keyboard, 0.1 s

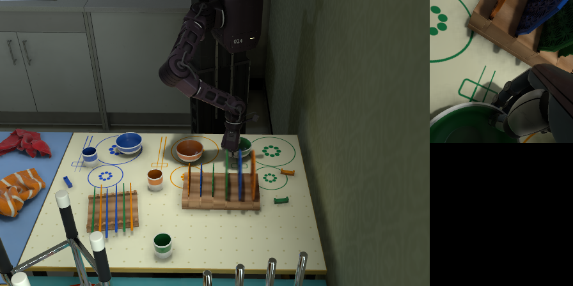R 86 1132 1414, 10 93 35, -25 36 -90, 0, tips 13 34 104, 20 44 104, 4 43 105, -8 34 54, -18 33 49. Base. Camera 1177, 0 61 79, 100 -1 0

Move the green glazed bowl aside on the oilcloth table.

> r8 w1 thumb 1 1 -1 index 0 -1 0 middle 0 -1 -1 little 0 0 -1
